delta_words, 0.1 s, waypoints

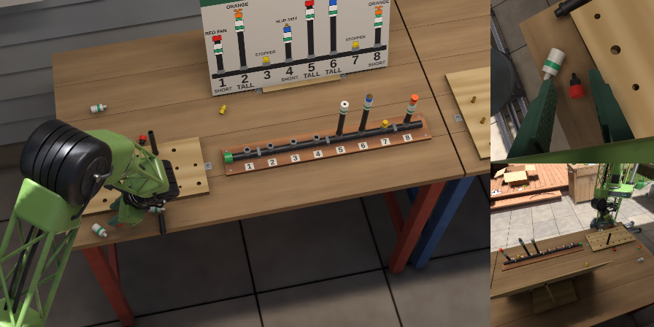R -374 1692 813, -60 80 2, 3 0 100, 37. Base. Camera 1736, -1 87 50, 100 1 0

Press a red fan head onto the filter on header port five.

R down 41 tipaway 0 close 5 B500500500
